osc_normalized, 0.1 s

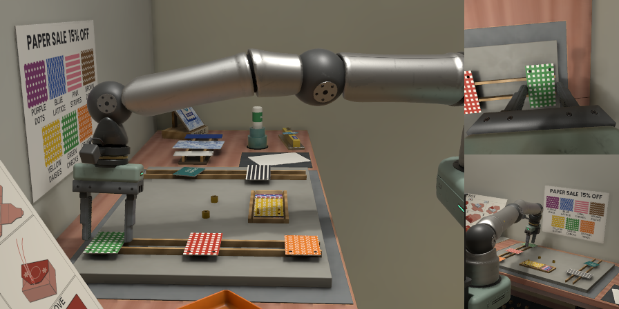R 767 217 47, 4 18 -98, 100 0 4, 62. Base. Camera 490 1142 422, 6 -97 -24, -100 -6 -1

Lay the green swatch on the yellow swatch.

[0.003, -0.003, -0.009, 0.000, 0.000, 0.000, -0.12, 0.000, 0.000, 0.000]
